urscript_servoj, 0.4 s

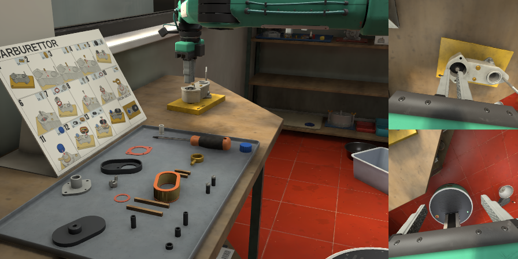R joints 101 37 -86 115 -77 96 -101, 487 -118 258, 0 0 -100, 0 -100 0, 110. L joints 90 24 -96 69 91 -84 54, 724 148 104, 1 1 -100, 16 -99 -1, 14. Torso joints 579. Base. Camera -62 1171 404, 56 -75 -34, -80 -60 1
servoj([1.7682, 0.6456, -1.4943, 2.0114, -1.3458, 1.6787, -1.7567]) # right
rq_move(0) # right
servoj([1.5652, 0.4188, -1.6797, 1.2084, 1.5923, -1.4614, 0.9489]) # left
rq_move(222) # left
set_torso([0.579])
set_base([0.000, 0.000, 0.0000])

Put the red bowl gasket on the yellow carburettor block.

servoj([1.5996, 0.6091, -1.6883, 1.3641, 1.5999, -1.4730, 0.9754]) # left
rq_move(129) # left
set_base([0.000, 0.000, -0.0001])
